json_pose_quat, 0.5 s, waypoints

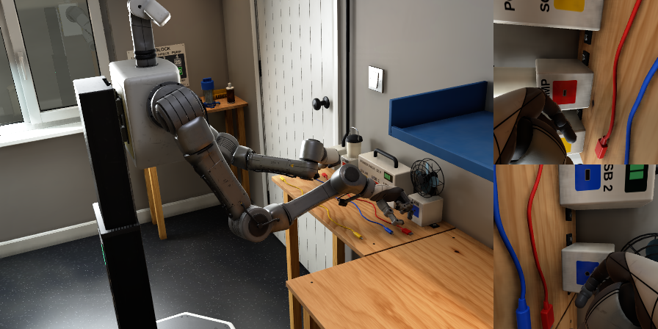R 716 -388 41, 26 -72 -64, 95 32 2, 16, tips 16 28 122, 17 73 124, 6 47 80, -11 44 72. L 709 114 41, 8 76 -64, -100 9 -2, 16, tips 16 -29 123, 18 -74 123, 7 -47 80, -11 -43 72. Camera -212 -1528 845, 32 87 -38, 93 -37 -7
{"right": {"position": [0.716, -0.388, 0.041], "rotation": [0.350, 0.532, 0.733, -0.239], "gripper": 0.016, "thumb": [0.016, 0.028, 0.122], "index": [0.017, 0.073, 0.124], "middle": [0.006, 0.047, 0.080], "ring": [-0.011, 0.044, 0.072]}, "left": {"position": [0.709, 0.114, 0.041], "rotation": [0.317, -0.613, 0.667, 0.279], "gripper": 0.016, "thumb": [0.016, -0.029, 0.123], "index": [0.018, -0.074, 0.123], "middle": [0.007, -0.047, 0.080], "ring": [-0.011, -0.043, 0.072]}}

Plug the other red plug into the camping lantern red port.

{"right": {"position": [0.717, -0.391, 0.012], "rotation": [0.354, 0.518, 0.744, -0.232], "gripper": 0.010, "thumb": [0.016, 0.033, 0.121], "index": [0.019, 0.067, 0.122], "middle": [0.007, 0.047, 0.079], "ring": [-0.011, 0.044, 0.071]}, "left": {"position": [0.717, 0.116, 0.013], "rotation": [0.327, -0.596, 0.682, 0.270], "gripper": 0.013, "thumb": [0.016, -0.030, 0.122], "index": [0.018, -0.071, 0.124], "middle": [0.007, -0.047, 0.081], "ring": [-0.011, -0.043, 0.071]}}
